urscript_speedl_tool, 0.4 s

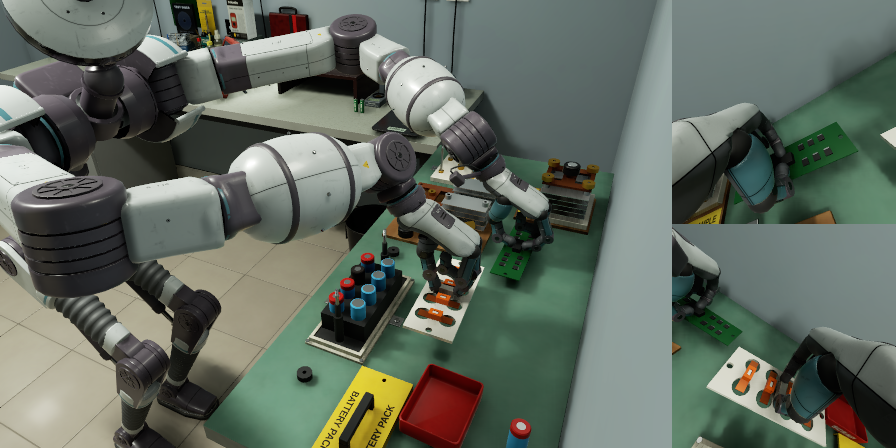R 165 593 706, 0 100 0, 88 0 -48, 10, tips 21 37 153, 24 79 154, 9 56 78. L 347 645 877, 5 100 -2, -91 6 41, 2, tips 24 -41 133, 28 -73 135, 9 -56 79. Base. Camera 674, -3 54 84, 100 5 0

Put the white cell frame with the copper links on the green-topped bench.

speedl(in_tool([-0.001, 0.002, 0.094, 0.00, 0.00, 0.00]), a=5) # right
rq_move(255) # right
set_thumb([0.000, 0.000, 0.000]) # right
set_index([0.000, 0.000, 0.000]) # right
set_middle([0.000, 0.000, 0.000]) # right
speedl(in_tool([0.000, 0.000, 0.000, 0.00, 0.00, 0.00]), a=5) # left
rq_move(255) # left
set_thumb([0.000, 0.000, 0.000]) # left
set_index([0.000, 0.000, 0.000]) # left
set_middle([0.000, 0.000, 0.000]) # left
set_base([0.000, 0.000, 0.000])
